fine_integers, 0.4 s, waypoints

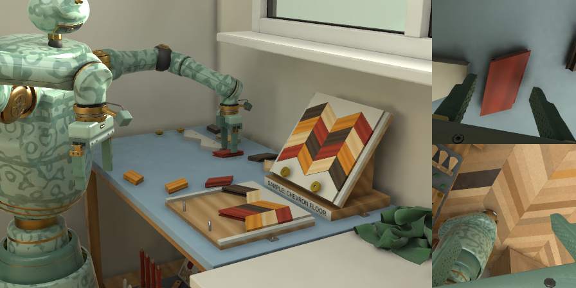R 417 -382 215, 0 0 -100, 0 -100 0, 110. L 485 468 34, 1 0 -100, 65 -76 0, 66. Base. Camera 983 -1420 628, -27 92 -29, 96 28 0
41700,-38217,21528,31404,26,-15,11000,48508,46844,3395,29401,10965,68,6570,0,0,0

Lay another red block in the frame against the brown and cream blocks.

41663,-38194,21540,31403,25,-6,11000,48280,46669,1563,29388,10960,76,6570,4,-1,0
